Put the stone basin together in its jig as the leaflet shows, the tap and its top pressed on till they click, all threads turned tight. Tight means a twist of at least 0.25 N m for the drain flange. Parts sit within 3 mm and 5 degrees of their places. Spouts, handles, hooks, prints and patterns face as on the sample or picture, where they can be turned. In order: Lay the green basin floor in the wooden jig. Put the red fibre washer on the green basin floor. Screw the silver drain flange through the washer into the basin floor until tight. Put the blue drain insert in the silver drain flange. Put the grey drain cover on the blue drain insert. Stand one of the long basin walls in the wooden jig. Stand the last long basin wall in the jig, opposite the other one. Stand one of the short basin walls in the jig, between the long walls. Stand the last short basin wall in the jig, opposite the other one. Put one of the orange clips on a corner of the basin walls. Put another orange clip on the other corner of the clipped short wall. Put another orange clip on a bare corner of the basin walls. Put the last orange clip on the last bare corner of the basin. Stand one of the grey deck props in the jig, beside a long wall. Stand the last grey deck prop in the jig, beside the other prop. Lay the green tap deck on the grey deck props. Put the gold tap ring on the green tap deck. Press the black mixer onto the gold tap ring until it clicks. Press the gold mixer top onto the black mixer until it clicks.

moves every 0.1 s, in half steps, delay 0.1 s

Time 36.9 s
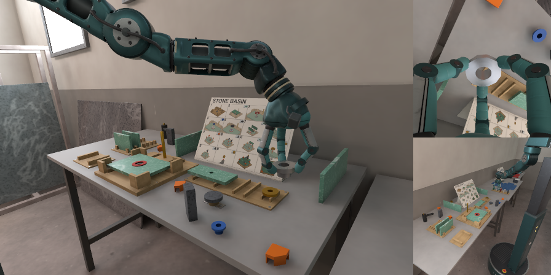C515 R538555374500600500421500561045t500471652i528516653m473515652e459484381

R432508560500474500500m527487487
R413512576500466500500m527487487
R405512586500460500500m527488487
R401512591500458500500m527488487
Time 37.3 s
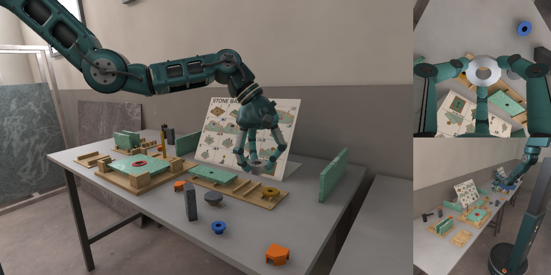C515 R521558388500600500409501541045t500471652i528516653m473515652e439501386

R403514592500458500500m527488487
R401514593501456503500m527488487
R401514591501458503500m527488487
R401514591502458501500m527488487
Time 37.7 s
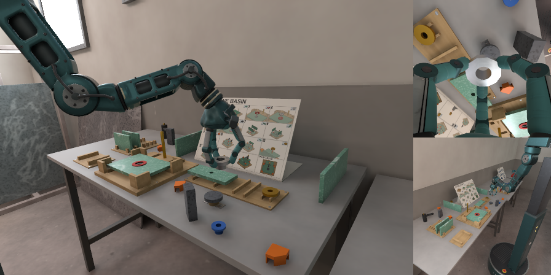C515 R503560405500600499401500515045t500471652i528516653m473515652e425509388

R401516593502458501500m527488487
R401514593502458501500m527488487
R401514593502458501500m527488487
R401514593500458500500m527488487
